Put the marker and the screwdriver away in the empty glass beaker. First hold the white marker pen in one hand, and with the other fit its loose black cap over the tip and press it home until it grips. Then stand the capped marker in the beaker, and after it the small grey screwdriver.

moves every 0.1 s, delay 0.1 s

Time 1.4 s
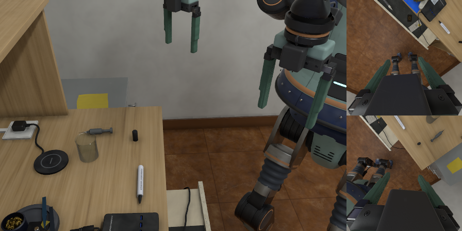C537 R507598454500600500425500566080e538527517 L551589363500600500425500566080e615543334

hold
R499500499
R497502497499498500500
R492505492497495500500
R487508487495491501500
R483511482493488501500
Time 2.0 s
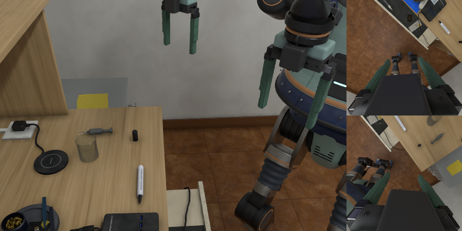C537 R505599451500600497422502562080e534530517 L551589363500600500425500566080e615543334

R479514478491486501500
R476518474490485502500e474532498
R474522472489484502500e473538496
R474525470488484503500e475541494
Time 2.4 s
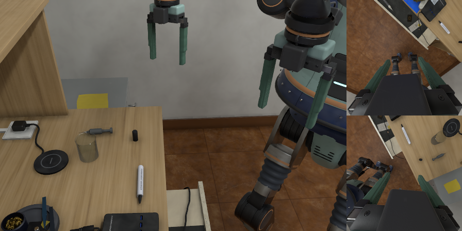C537 R495606441500599483410508542080e523544515 L551589363500600500425500566080e615543334

R476529470488484504500
R477533470488484504500
R479535472489486504500
R482537474490488505500
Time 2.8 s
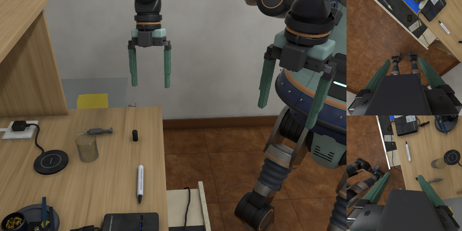C537 R485619428502594466402509518080e514564512 L551589363500600500425500566080e615543334

R486538477491489505500
R489537481492490504500e497539490
R492535484494492504500e500537491
R495531487495494504500e501530491
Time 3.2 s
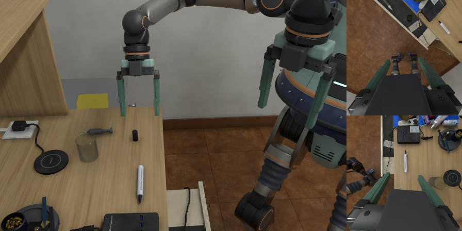C537 R479633419503589455400505502080e512578508 L551589363500600500425500566080e615543334

R498524490496496503500e503524494
R499517494498497502500
R500510497499498501500
hold
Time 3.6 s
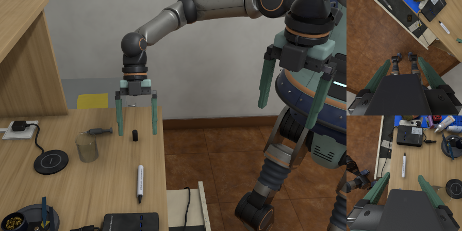C537 R478645414503587450400500494080e513590505 L551589363500600500425500566080e615543334

R500501500
R500500500
hold
R500502500500500500462
R500513500
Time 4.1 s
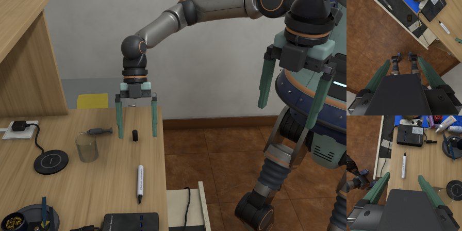C537 R478645414503586450400500494080e514590505 L551589363500600500425500566080e615543334

R500526500500501500500
R500531500
R500529501
R500518501
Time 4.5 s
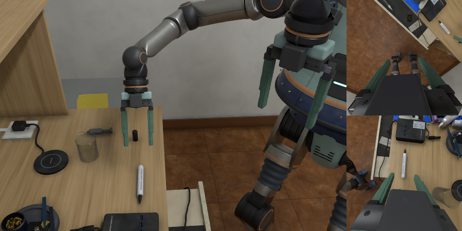C537 R478656414503586450400500494048e515596503 L551589363500600500425500566080e615543334

hold
hold
hold
R501509496
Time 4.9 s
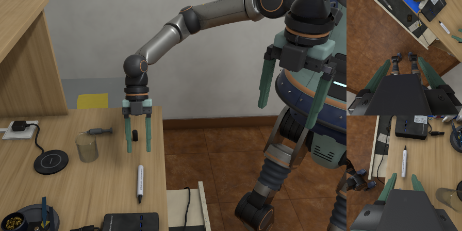C537 R477659414503586450400500494042e515597503 L551589363500600500425500566080e615543334

R501519492
R501525490
R501525490500499500500
R502521491
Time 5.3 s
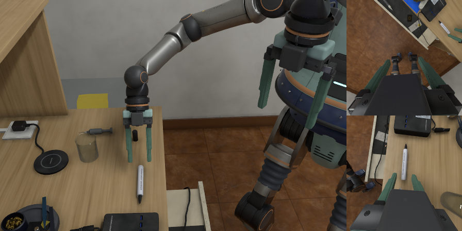C537 R478667411503586450400500494042e516602500 L551589363500600500425500566080e615543334

R501515493
R501511496
R500508497
R500504498
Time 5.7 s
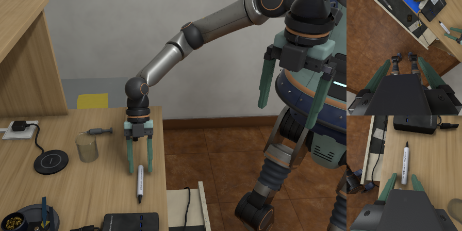C537 R478674408503586450400500494042e517607495 L551589363500600500425500566080e615543334

hold
hold
R500500500500500500460 L500500500500500500462
R500500500500500500460
R500500500500500500460
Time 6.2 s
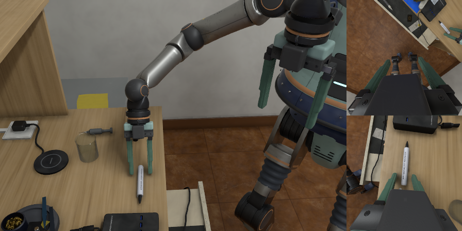C537 R478674407503586450400500494036e517608495 L551589363500600500425500566072e615543334

hold
hold
hold
R500498500 L499501500500500501500
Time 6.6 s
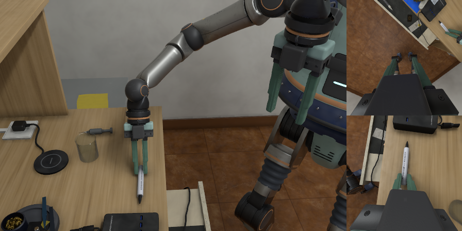C537 R478674407503586450400500494014e517608495 L551589363500600500425500566042e615543334

R500487500 L492505500500501504500
R500474499499501500500 L484509499500503508500
R502463492496503500500 L476514498500504512500
R504458485492506499500 L472517498500505514500
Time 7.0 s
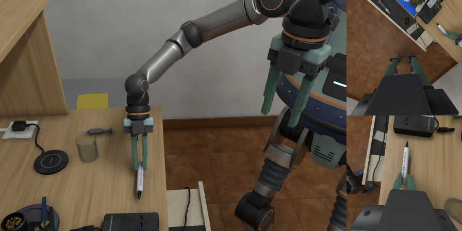C537 R478666407502586449400500495013e516603497 L546591363491600500427494569042e615545333

R506464481489508499500 L469517499500505515500
R507474478486510499500 L469517499501505516500
R507480476485510499500 L469518499501505516500
R507484476486510499500 L469517498500505516500
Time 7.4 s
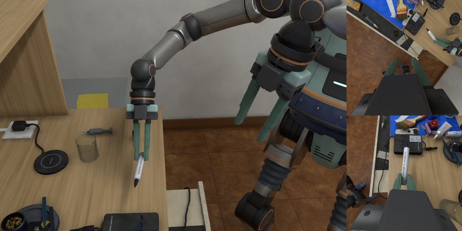C537 R481652399496575434400501508013e517602501 L533599363469595503436477574042e615553330

R506486476486511499500 L469517498500505516500
R506487477486511499500 L470516499500505516500
R507487477486510500500 L470516499500505516500
R508487477486510500500 L469516499500505517500
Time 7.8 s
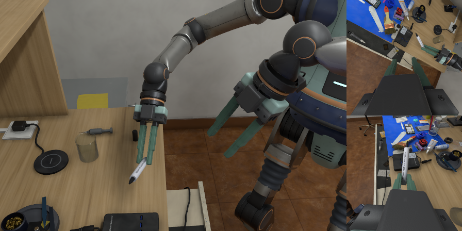C537 R484646388485560421403506523013e522608501 L519606362448585506449463578042e615562329

R508487477486510499500 L469517498501505517500
R507486478486510499500 L471516499501505516500
R507486478486511499500 L471516499500505516500
R507487479486511499500 L471515500500505516500
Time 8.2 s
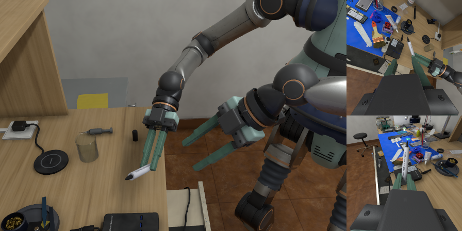C537 R487639378473543414408514535013e532622495 L506614362430570512466452581042e614573329

R506488481487509500500 L473514499500505514500
R505490484489508500500 L478512498500504512500
R504493489492506499500 L484509499500502509500
R503495492495504500500 L489506500500501506500
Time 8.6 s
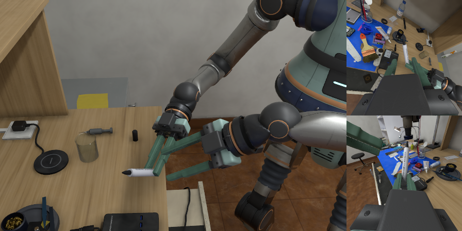C537 R489634371462527412413522544013e544633486 L495619362418555517481447582042e612581332

R501497496498502500500 L494502500500501503500
hold
hold
hold
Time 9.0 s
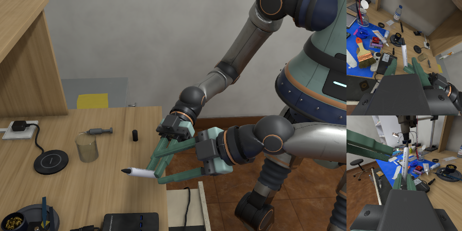C537 R490633369459524412414524546013e546634484 L493620362416552518485446583042e612582333

L483508503
L468515507
L469516508500501499500
L477512505
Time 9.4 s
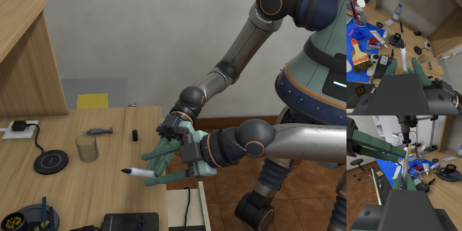C537 R489633369459525412414524546013e546634484 L483625364417552519485446583042e603585343

R501500500 L488507502
hold
hold
hold
L499500500500500500460
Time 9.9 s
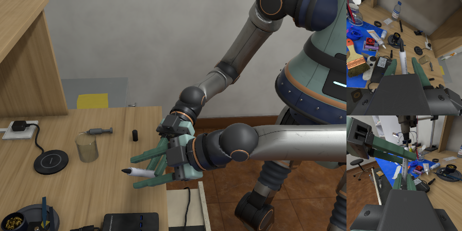C537 R490633369460524412414524546013e546634485 L480627365417553519485446583042e600586347

L499500500500500500460
L500500500500500500461
hold
hold
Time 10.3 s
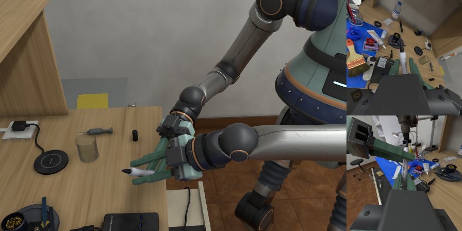C537 R490633369460524412414524546013e546634485 L480627364417553519485446583017e600586347

hold
hold
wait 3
R500500500500500500528
hold
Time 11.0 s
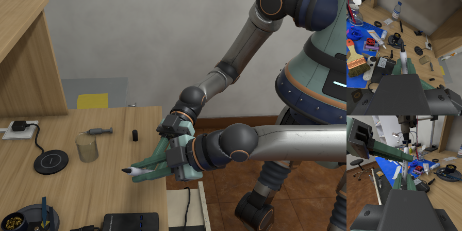C537 R490633370459524412414524546013e546634485 L480627364417553519485446583014e600586347

hold
hold
hold
hold
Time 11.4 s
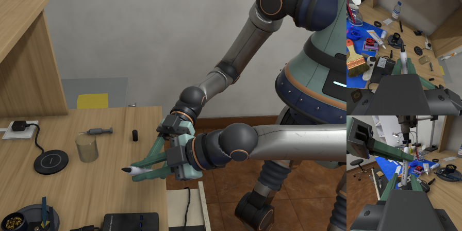C537 R490633369459524412414524546041e546634485 L480627365417552519485446583014e600586347

R502499506
R507496516
R509496529501501500500
R507499540503504499500
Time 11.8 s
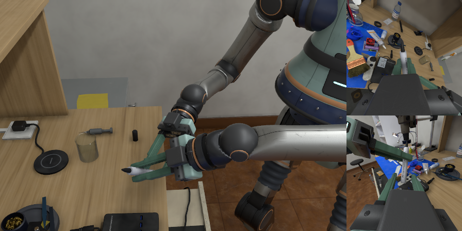C537 R492632374459524412415524546041e549633491 L480627365417552519485446583014e600586347

R500506546506508497500 L500500503499501501500
R493514548509511496500 L501501507495503502500
R488519548510512496500 L502502510491505503500
R486520548510513496500 L502502514488508504500
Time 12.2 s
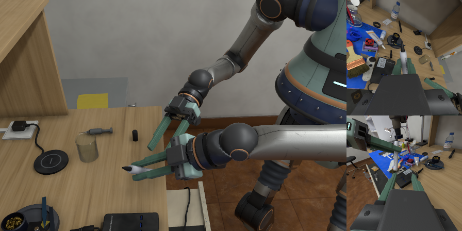C537 R491636394450535421422522559041e559630503 L480627367417552519489450586014e600586347

R487520547510513496500 L502503516487509505500
R487520548510514496500 L502504517487509505500
R487519548510514496500 L503503516487509505500
R488520549511513496500 L503503517486509505500
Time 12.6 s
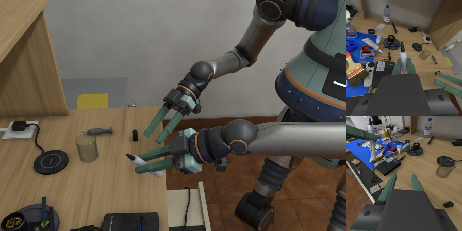C537 R485645415439549438437516576041e568628507 L481629373415549520504468595014e600586346

R488519548510513496500 L502503516486509504500
R488519549510514496500 L502504517487509504500
R489518545510512496500 L503504516487509505500
R490516541509511496500 L503504517487509505500
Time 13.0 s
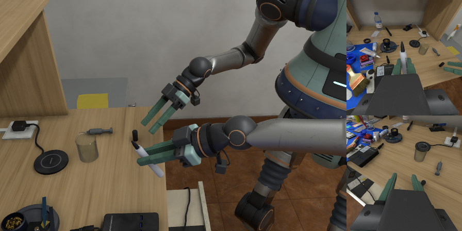C537 R480653437432561459454507588041e573626510 L482630380415547522518489598014e600586347

R492512533507509497500 L502503516487509504500
R495508522505506498500 L502502515489508504500
R497505513503504499500 L502502511491506503500
R499503505 L501502507494504502500
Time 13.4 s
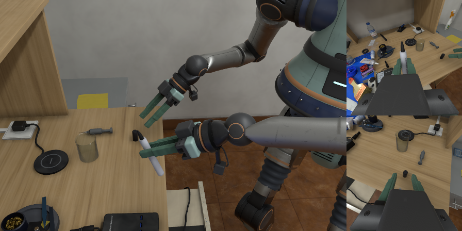C537 R477658449431567473464501593041e574626510 L483631387414546524531508595014e599587348

L501501504496502501500
hold
L500500500
hold
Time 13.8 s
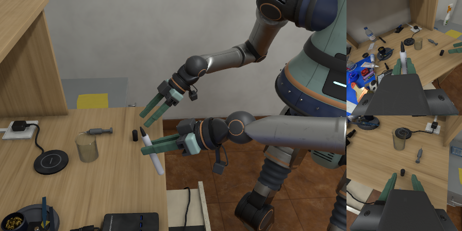C537 R477658450431567474465500594041e574626510 L484632389414546524533513593014e599587349

hold
R493510495500499500500
R486521490
R484524490500499500500
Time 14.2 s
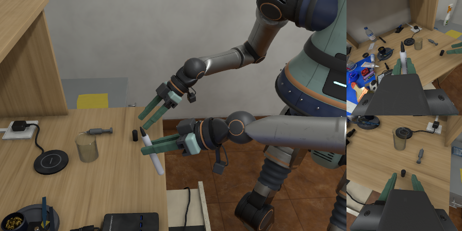C537 R474663448431567474465500594041e571628508 L484632389414546524533513593014e599587349

R487521492
R490516495
R494511497
R497506499
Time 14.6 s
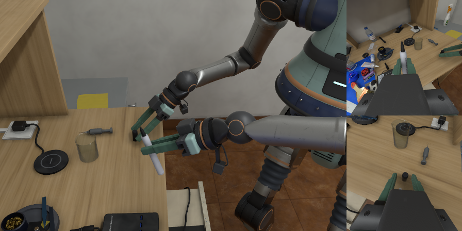C537 R469670445431567473464500593041e568630504 L484632389414546524533513593014e599587349

hold
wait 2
R500500500500500500460
R500500500500500500460
R500500500500500500460
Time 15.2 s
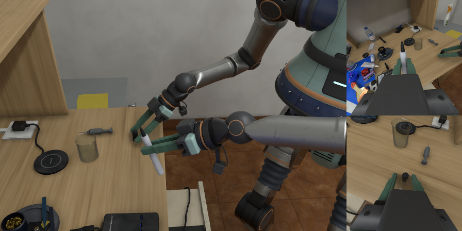C537 R469671445431567473464500593036e568630504 L484632389414546524533513593014e599587349

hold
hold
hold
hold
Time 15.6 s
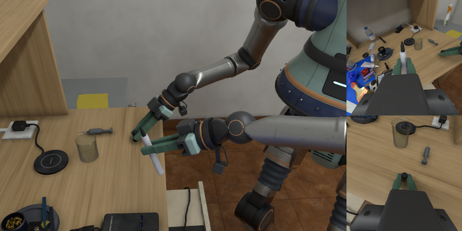C537 R469671445431567473464500593015e568630504 L484632389414546524533513593014e599587349

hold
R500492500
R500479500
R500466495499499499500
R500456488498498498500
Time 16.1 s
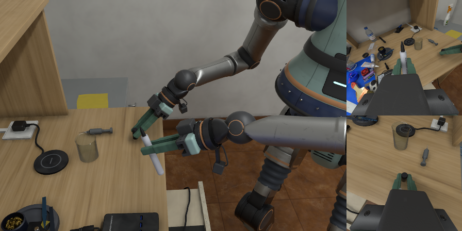C537 R469665445431567473464501593016e566629506 L484632389414546524533513593014e599587349

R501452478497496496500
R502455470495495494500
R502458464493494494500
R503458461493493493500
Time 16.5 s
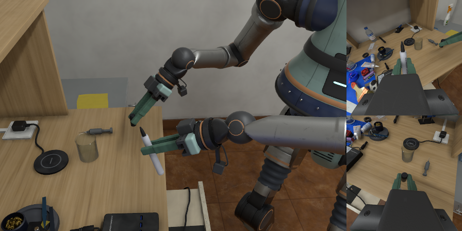C537 R470644434438570464458509590016e552628503 L484632389414546524533513594014e599587349

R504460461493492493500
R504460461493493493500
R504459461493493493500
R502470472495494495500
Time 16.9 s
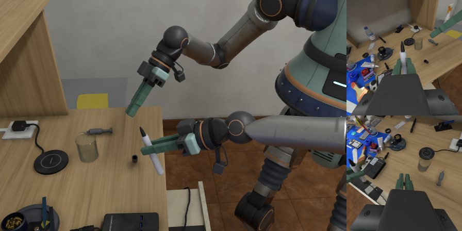C537 R472627417449571451450522584000e533624493 L484632389414546524533513594014e599587349

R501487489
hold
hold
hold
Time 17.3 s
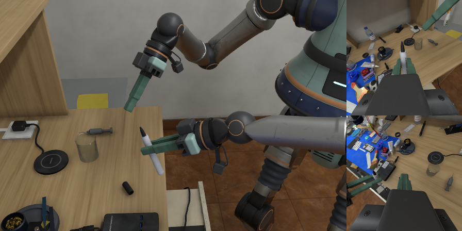C537 R472621412454571447448526581000e530623491 L484632389414546524533513593014e599587349

R500500500500500500540
R500500500500500500540
R500500500500500500540
R500500500500500500534
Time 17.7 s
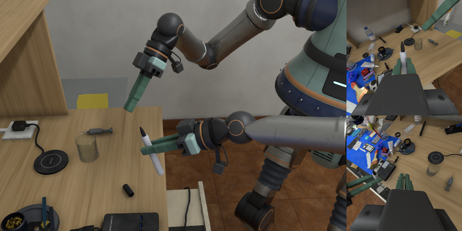C537 R472621412454571447448526581012e530623491 L484632389414546524533513593014e599587349

hold
hold
hold
hold
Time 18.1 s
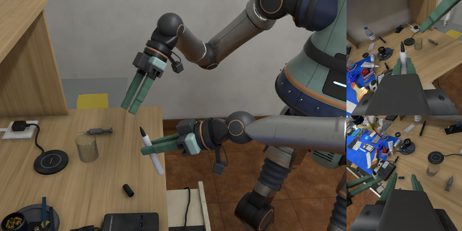C537 R472621412454571447448526581042e530623491 L484632389414546524533513593014e599587349

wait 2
R499504499500503496500
R499508498500506492500 L500501499499500500500
R498512497500509489500 L500501498499499499500
R498514496500511487500 L500501498499499499500
